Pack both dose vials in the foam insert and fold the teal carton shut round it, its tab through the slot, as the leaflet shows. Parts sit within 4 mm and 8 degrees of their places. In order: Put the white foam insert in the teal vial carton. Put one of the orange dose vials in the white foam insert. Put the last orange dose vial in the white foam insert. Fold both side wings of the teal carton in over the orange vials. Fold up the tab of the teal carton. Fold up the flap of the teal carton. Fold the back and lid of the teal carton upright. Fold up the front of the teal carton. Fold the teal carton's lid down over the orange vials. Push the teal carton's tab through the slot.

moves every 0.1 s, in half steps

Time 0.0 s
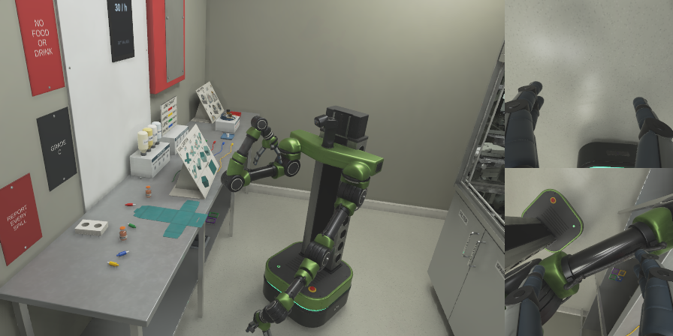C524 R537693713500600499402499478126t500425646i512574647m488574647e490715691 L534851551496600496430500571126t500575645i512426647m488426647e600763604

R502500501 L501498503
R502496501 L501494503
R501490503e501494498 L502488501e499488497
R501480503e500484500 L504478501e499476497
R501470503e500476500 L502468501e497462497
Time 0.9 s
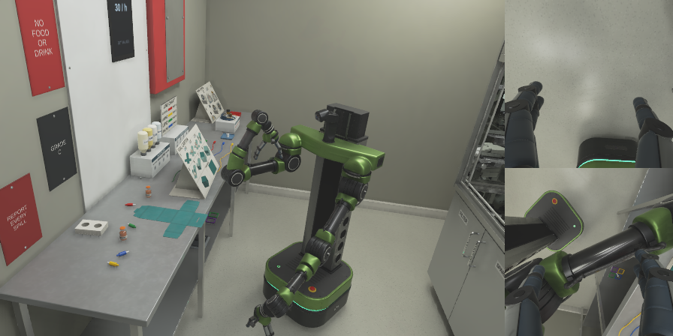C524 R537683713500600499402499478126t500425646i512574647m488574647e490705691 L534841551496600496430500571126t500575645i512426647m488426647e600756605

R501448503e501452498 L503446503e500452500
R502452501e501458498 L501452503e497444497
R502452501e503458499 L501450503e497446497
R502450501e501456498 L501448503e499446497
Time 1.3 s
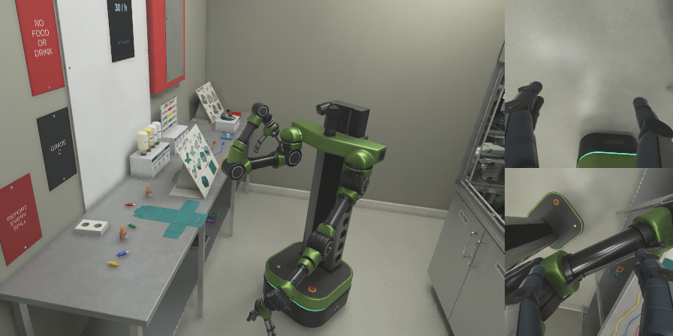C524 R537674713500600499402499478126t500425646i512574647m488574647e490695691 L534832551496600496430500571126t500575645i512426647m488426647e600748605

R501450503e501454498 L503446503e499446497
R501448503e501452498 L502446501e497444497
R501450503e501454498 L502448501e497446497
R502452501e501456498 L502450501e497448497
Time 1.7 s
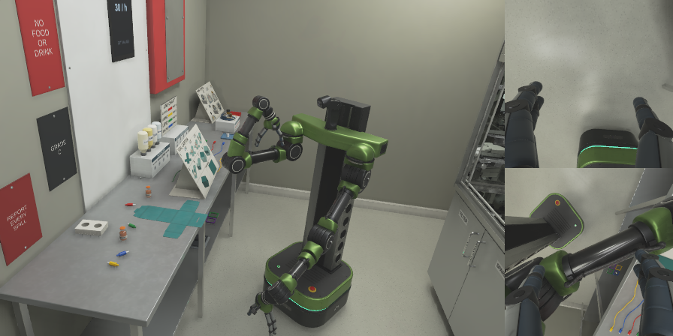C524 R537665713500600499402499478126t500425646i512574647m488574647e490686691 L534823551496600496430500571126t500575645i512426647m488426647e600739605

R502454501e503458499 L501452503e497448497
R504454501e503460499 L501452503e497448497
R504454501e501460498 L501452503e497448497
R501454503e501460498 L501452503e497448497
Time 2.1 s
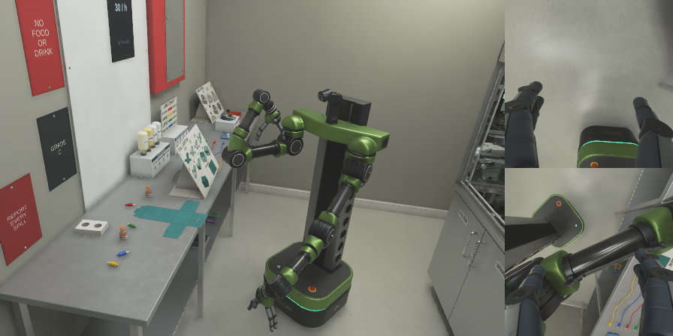C524 R537656713500600499402500478126t500425646i512574647m488574647e490678691 L534814551496600496430500571126t500575645i512426647m488426647e600730605

R501454503e501460498 L503454503e497448497
R501452503e501458498 L503450503e499448497
R502450501e501456498 L504448501e499446497
R502452501e503458499 L502450501e497442495
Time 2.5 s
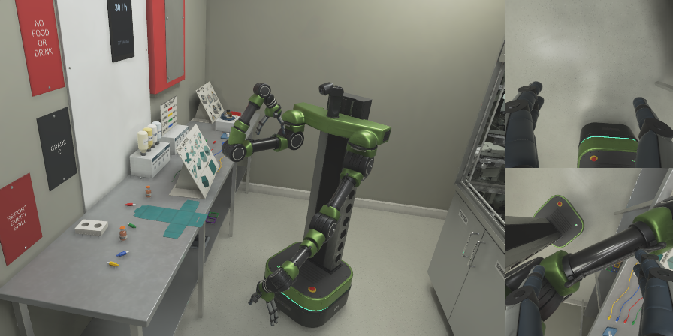C524 R537648713500600499402499478126t500425646i512574647m488574647e490669691 L534806551496600496430500571126t500575645i512426647m488426647e601722605

R502454501e503458499 L502452501e496444494
R502454501e501458498 L501452503e497448497
R501454503e501458498 L501452503e499450497
R503454503e501460498 L503454503e497448497
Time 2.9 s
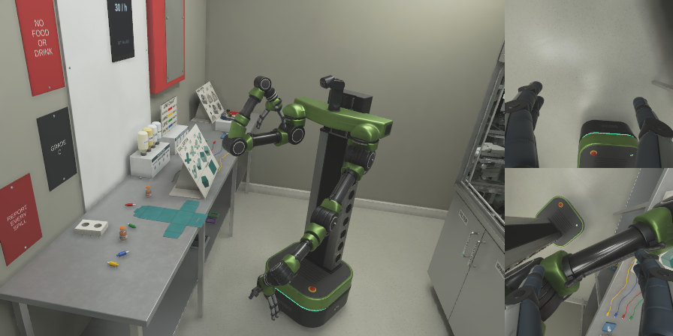C524 R537639713500600499402499478126t500425646i512574647m488574647e490661691 L534797551496600496430500571126t500575645i512426647m488426647e600713605

R503454503e501458498 L503450503e497448497
R502452501e503458499 L501450503e497444497
R502452501e501458498 L501448503e497446497
R502454501e503460499 L501452503e496444494
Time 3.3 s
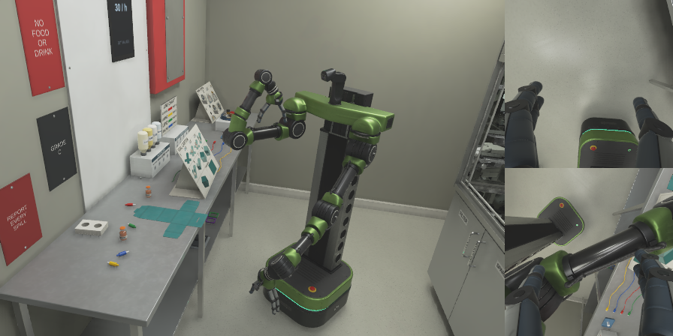C524 R537631713500600499402499478126t500425646i512574647m488574647e490652691 L534789551496600496430500571126t500575645i512426647m488426647e600705605

R501460503e503466499 L503458503e494438492
R501470503e503476499 L503470503e491440489
R501482503 L503480503e492458491
hold
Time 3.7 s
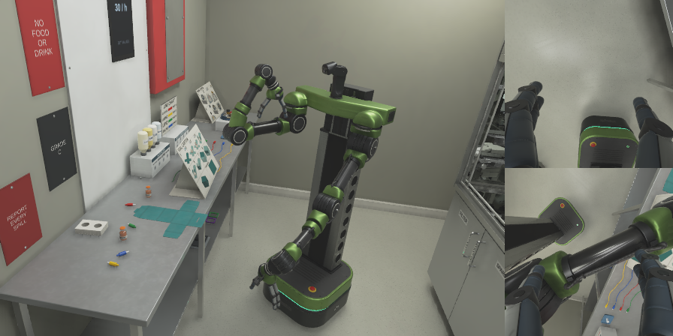C524 R537626713500600499402499478126t500425646i512574647m488574647e490647691 L534783551496600496430500571126t500575645i512426647m488426647e600695604

hold
hold
R504496501 L502494501
R504490501e503496497 L502490501e497486497
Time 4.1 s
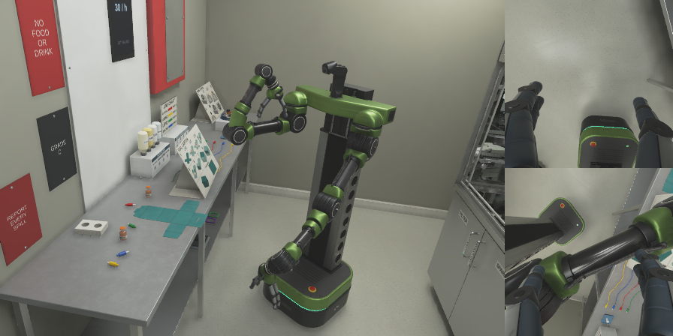C524 R537625713500600499402499478126t500425646i512574647m488574647e490647691 L534783551496600496430500571126t500575645i512426647m488426647e600695604

R504482501e503488499 L503480503e497478497
R501472503e501478498 L503470503e497468497
R501464503e501470498 L503460503e497456497
R501454503e501460498 L503452503e499452497
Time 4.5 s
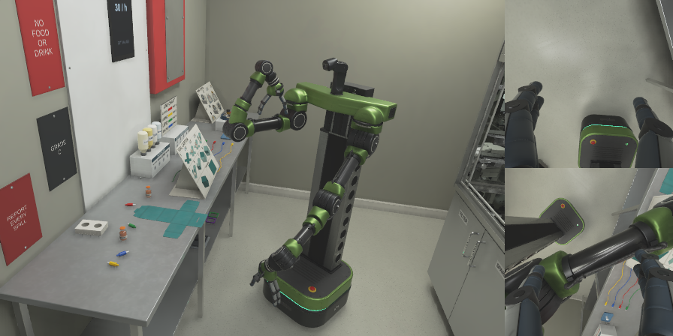C524 R537620713500600499402499478126t500425646i512574647m488574647e490642691 L534778551496600496430500571126t500575645i512426647m488426647e600691604

R502444501e501450498 L503442503e501454503
R504440501e501444498 L503436503e503458505
R504444501e501448498 L503442503e501454503
R503448503e501454498 L503448503e499448497
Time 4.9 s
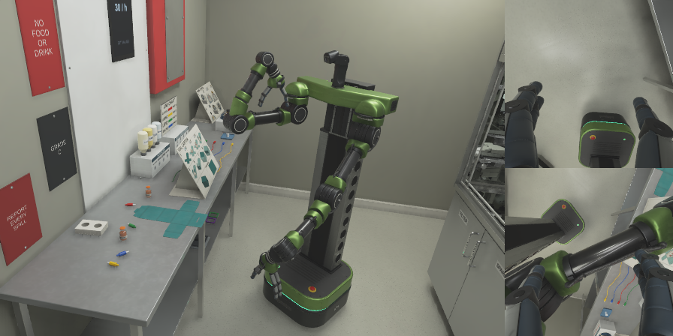C524 R537609713500600499402499478126t500425646i512574647m488574647e490632691 L534767551496600496430500571126t500575645i512426647m488426647e601684605

R501452503e501458498 L503450503e497446497
R501450503e501456498 L501448503e497446497
R502452501e501458498 L501450503e497446497
R502454501e501460498 L501452503e495446496
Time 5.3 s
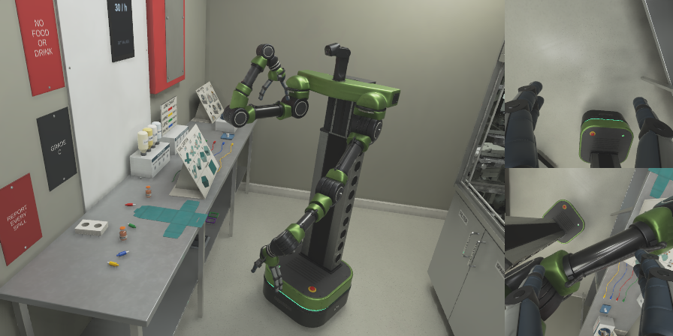C524 R537602713500600499402499478126t500425646i512574647m488574647e490623691 L534760551496600496430500571126t500575645i512426647m488426647e601676605

R502456501e503462499 L503452503e497446497
R501452503e501458498 L503448503e497446497
R503450503e501456498 L503448503e497444497
R503452503e501456498 L503450503e496442494
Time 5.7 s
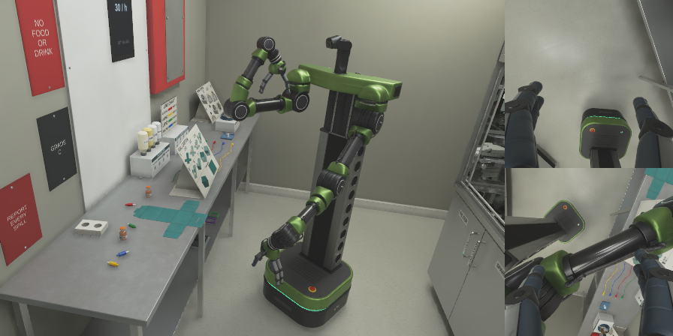C524 R537592713500600499402499478126t500425646i512574647m488574647e490615691 L534750551496600496430500571126t500575645i512426647m488426647e601667605

R503450503e501456498 L503448503e496444494
R502450501e503456499 L501448503e496442494
R502448501e501454498 L501446503e497446497
R502452501e503458499 L503450503e497446497
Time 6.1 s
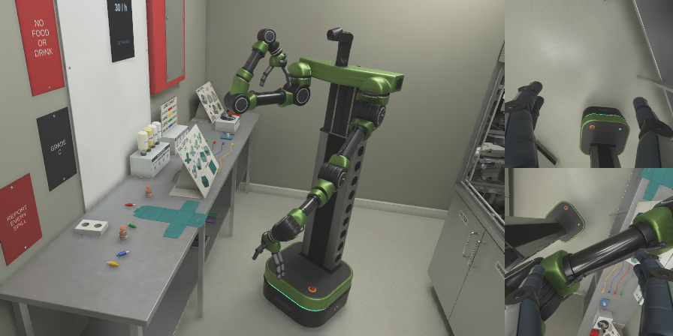C524 R537583713500600499402499478126t500425646i512574647m488574647e490606691 L534741551496600496430500571126t500575645i512426647m488426647e601658605

R501450503e501456498 L503448503e497446497
R503454503e503460499 L503452503e496442494
R503452503e501458498 L503450503e496442494
R503450503e503456499 L503448503e497442495
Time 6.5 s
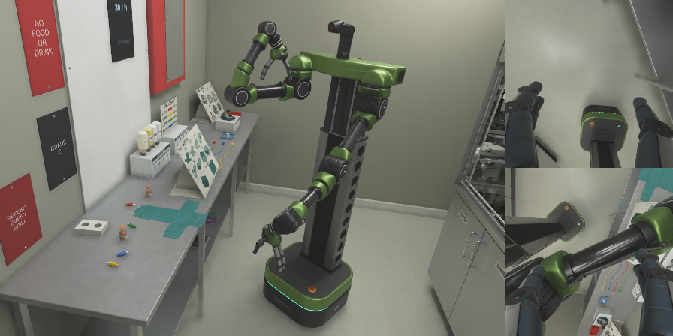C524 R537575713500600499402499478126t500425646i512574647m488574647e490597691 L534733551496600496430500571126t500575645i512426647m488426647e601650605

R502448501e501454498 L504446501e497442497
R502450501e503456499 L503446503e497442495
R502450501e503456497 L503448503e496440494
R503450503e503456499 L503448503e496440494
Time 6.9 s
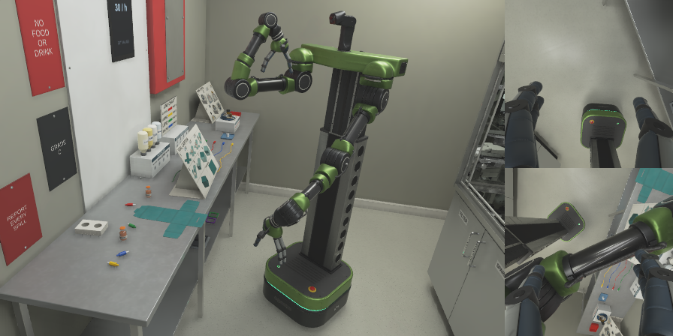C524 R537565713500600499402499478126t500425646i512574647m488574647e490588691 L534723551496600496430500571126t500575645i512426647m488426647e601640605

R503450503e501456498 L503448503e496440494
R503456503e503462499 L503452503e492436491
R501464503e503470499 L503462503e489432488
R502474501 L503472503e491446489
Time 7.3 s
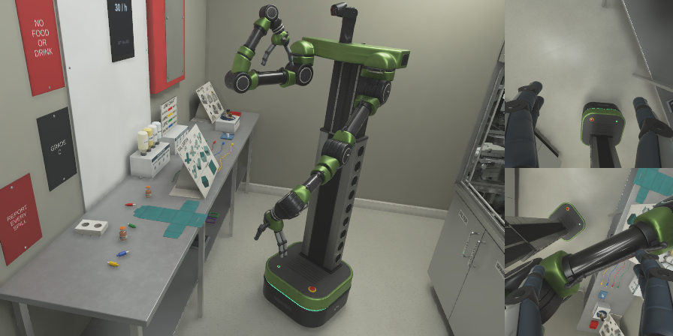C524 R537558713500600499402499478126t500425646i512574647m488574647e490580691 L534716551496600496430500571126t500575645i512426647m488426647e600630605

R502484501 L503482503e494468492
Le495486496
hold
hold
R503498503 L503496503
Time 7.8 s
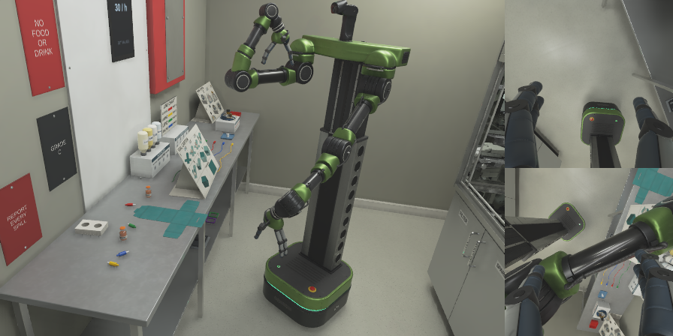C524 R537557713500600499402499478126t500425646i512574647m488574647e490578691 L534715551496600496430500571126t500575645i512426647m488426647e600627604

hold
hold
E500510
E500535
E500568
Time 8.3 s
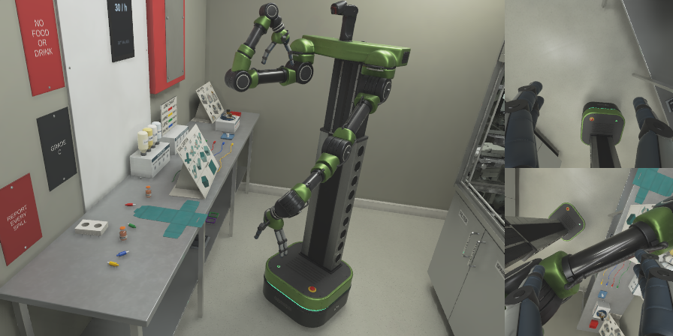C524 R537557713500600499402499478126t500425646i512574647m488574647e490578691 L534715551496600496430500571126t500575645i512426647m488426647e600627604

E500597
E500613
E500609
E500587
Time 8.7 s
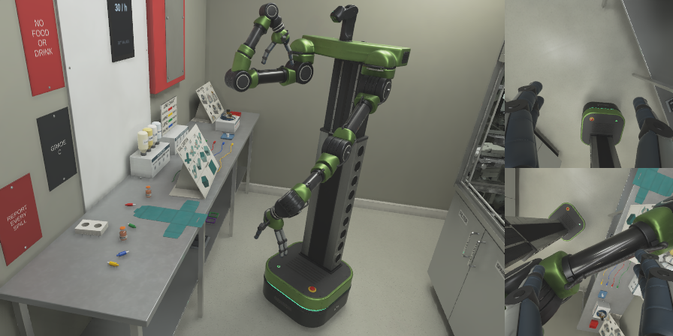C524 R537557713500600499402499478126t500425646i512574647m488574647e490578691 L534715551496600496430500571126t500575645i512426647m488426647e600627604

E500553
hold
hold
hold
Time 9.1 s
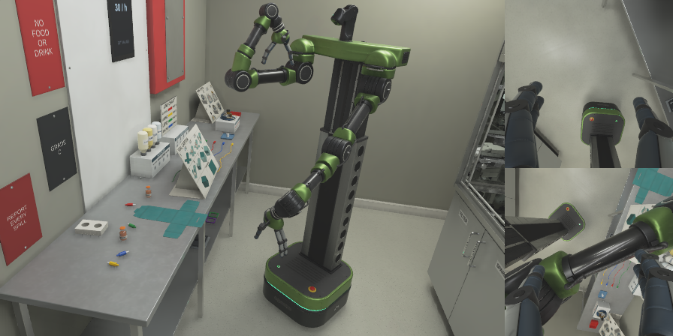C524 R537557713500600499402499478126t500425646i512574647m488574647e490578691 L534715551496600496430500571126t500575645i512426647m488426647e600627604

hold
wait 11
R498500506506500496500 L500496506
R494502511513502487500 L497496510499502502500
R488504517527502475500 L493494516499504502500
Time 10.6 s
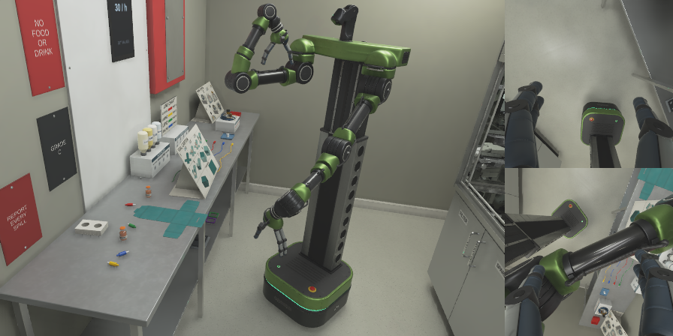C524 R536557714504600504402505479126t500425646i512574647m488574647e490580691 L534714552495600496430500571126t500575645i512426647m488426647e600627604

R481506525539502464500 L488494523499506504500
R472504535552502450500 L483494532499506504500
R463500543564500439500 L479494537498508506500
R455492548571498431500 L476492541500508506500
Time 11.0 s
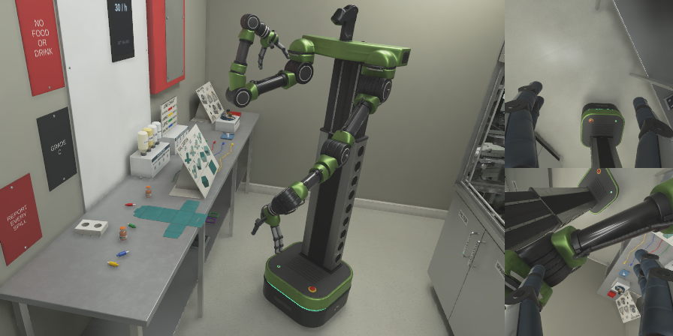C524 R531557721536586537410542488126t500425646i512574647m488574647e491599696 L530714557493600495433499574126t500575645i512426647m488426647e600632609

R448484550574492427500 L477490543500510506500
R440476548573488425500 L479490544500510506500
R429470544572484422500 L481488544498510506500
R414466539570478422500 L483490545500510506500
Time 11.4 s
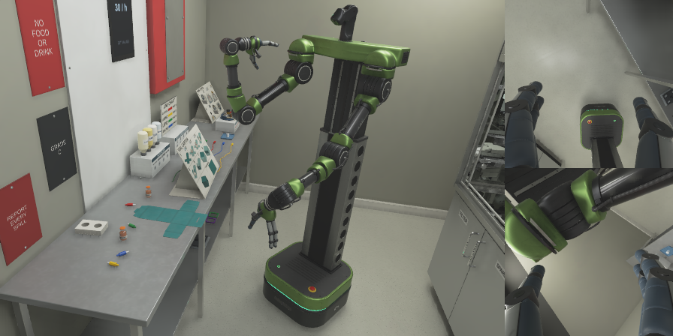C524 R520552730562536570441580511126t500425646i512574647m488574647e500623705 L525712564489599495438497578126t500575645i512426647m488426647e601637614

R398468534566474421500 L483488545500510506500
R382472527562468419500 L485488546500510506500
R369480522560464419500 L485488546498510506500
R355494513555460417500 L487488546498510506500
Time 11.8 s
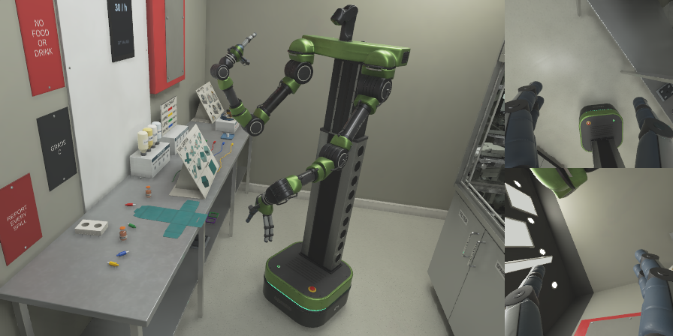C524 R497545735550475583480590538126t500425646i512574647m488574647e512642716 L522710573485599495443495582126t500575645i512426647m488426647e602641619

R346508507550456418500 L491488547500510506500
R343524497543454419500 L493486548500510506500
R345540491538454422500 L493486548500510506500
R350558482534454423500 L495484547500510506500
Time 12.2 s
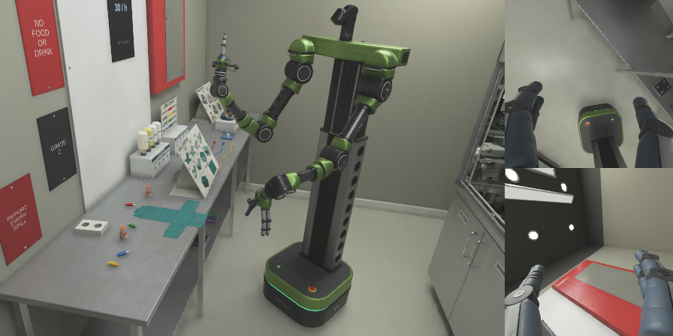C524 R467550735504439579510579561126t500425646i512574647m488574647e526653724 L520708581481598496449493586126t500575645i512426647m488426647e604646625

R358572479529454423500 L495486547500510506500
R368588472524452426500 L497486547498510506500
R380600467522452427500 L500484546499510504500
R395614461520452427500 L502484547501510504500
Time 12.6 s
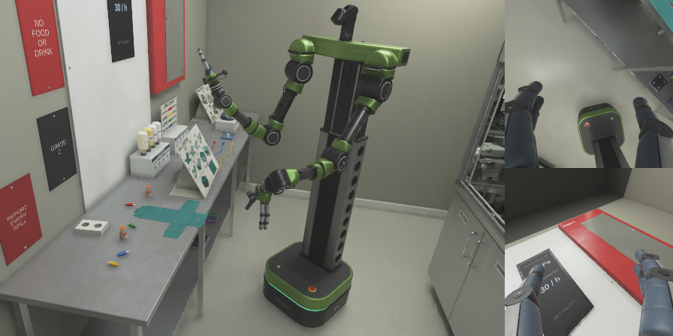C524 R441567729453437563523560577126t500425646i512574647m488574647e538659731 L519706590477597497455493589126t500575645i512426647m488426647e607649630

R409622456518454426500 L502484547501510504500
R428632451515454427500 L503484547501510504500
R444640446514454427500 L503482547498510506500
R466648443512452426500 L506484546498510506500
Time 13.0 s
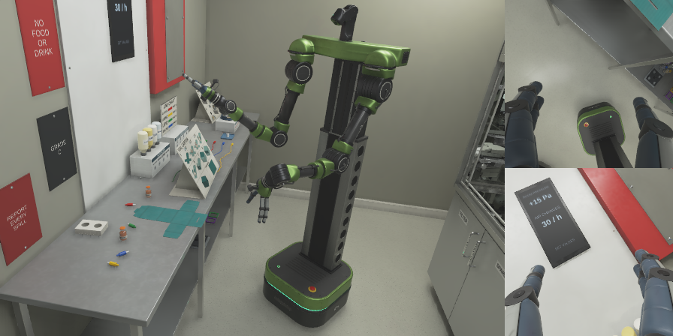C524 R426593719415464538522540589126t500425646i512574647m488574647e549663735 L519703598474597497460492591126t500575645i512426647m488426647e609652635

R485652443512454424500 L506484546500510506500
R511654440512452424500 L508482547501510504500
R532652441512452426500 L508480547501510504500
R557646443514454427500 L510482545499510504500
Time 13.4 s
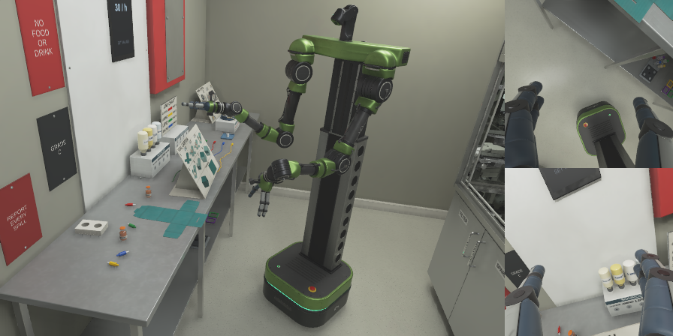C524 R427619709401501513512527596126t500425646i512574647m488574647e558664738 L520700606472596499466491594126t500575645i512426647m488426647e613655639

R576640447515454427500 L513482544499510504500
R599630455517454428500 L513482544499510504500
R615620464519454428500 L513482544501510504500
R632606476523456430500 L515482545501510504500
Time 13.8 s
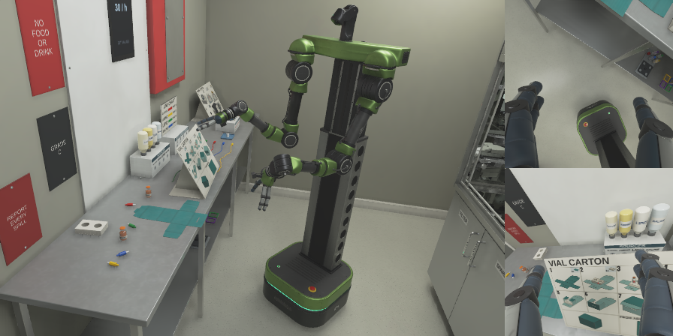C524 R446647699414549485491514599126t500425646i512574647m488574647e565665741 L522697615469595500473491596126t500575645i512426647m488426647e616658643

R642592490524458432500 L517480544499508504500
R651576503527458437500 L518480542498508506500
R649562515528460442500 L517482539499508504500
R633546525527466450500 L515484537501508504500
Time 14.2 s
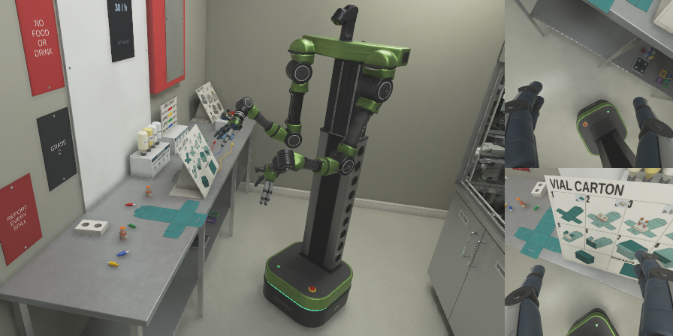C524 R473662699443579478470505595126t500425646i512574647m488574647e571665742 L524693622466594501478491597126t500575645i512426647m488426647e620660647

R611530528526472460500 L513486530499508502500
R580518524520478471500 L510490520499506502500
R553510519513486481500 L506494513
R528504511508492490500 L504496508
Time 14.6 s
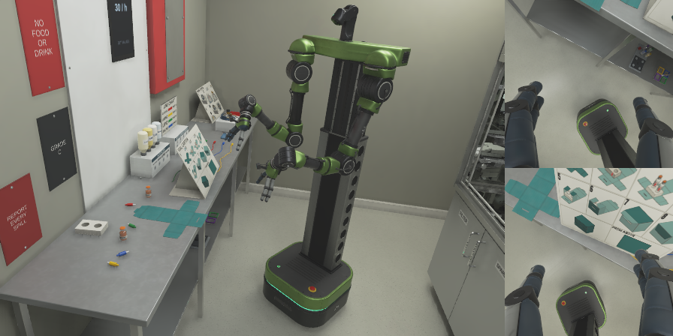C524 R488666703460590481459501591126t500425646i512574647m488574647e572665742 L526692626465594502481491598126t500575645i512426647m488426647e622661649

hold
hold
hold
hold
hold
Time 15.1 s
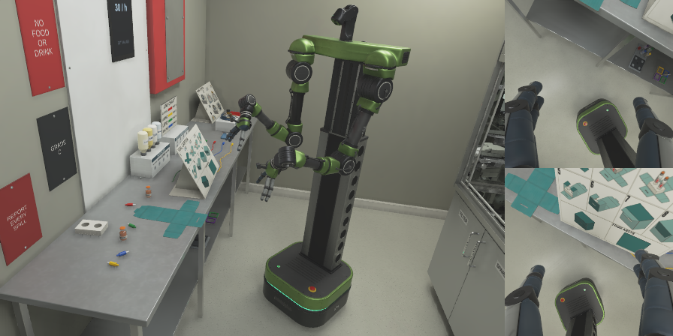C524 R488666704461590482458500591126t500425646i512574647m488574647e572665742 L526691626465594502481491598126t500575645i512426647m488426647e622661649

L504498501
R504496501
hold
L504498501
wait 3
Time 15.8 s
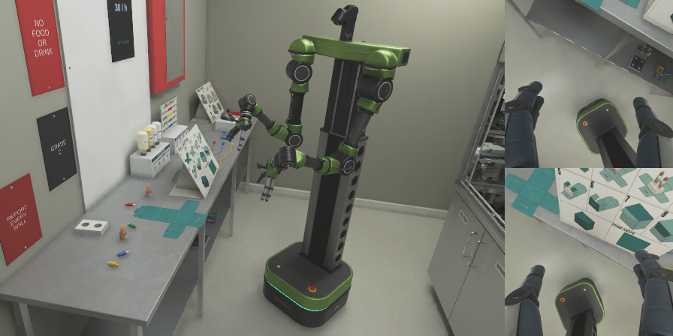C524 R488665704461590482458500591126t500425646i512574647m488574647e572665742 L526691626465594502481491598126t500575645i512426647m488426647e622661649

B502500501
B507498503
B515497507
B524495510
